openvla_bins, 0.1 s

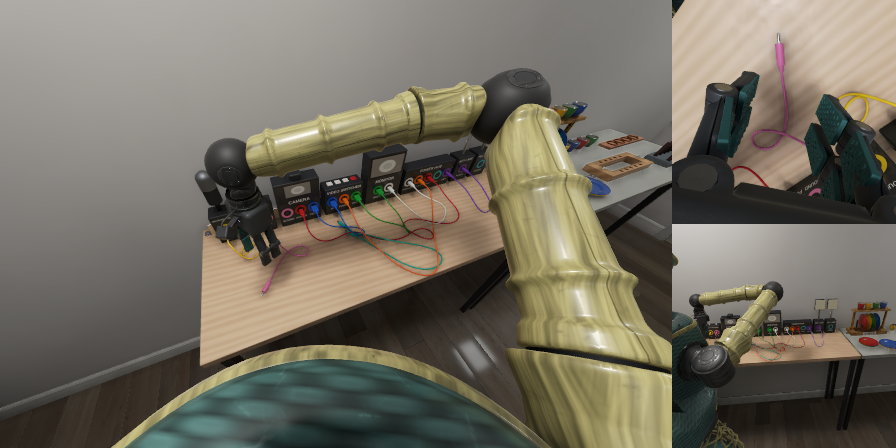R -184 60 554, -2 71 70, -79 -44 43, 56. Base. Head 5 46. Camera 1414, 0 -70 -72

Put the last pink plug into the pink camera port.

127 137 132 128 117 117 127 128 128 128 128 128
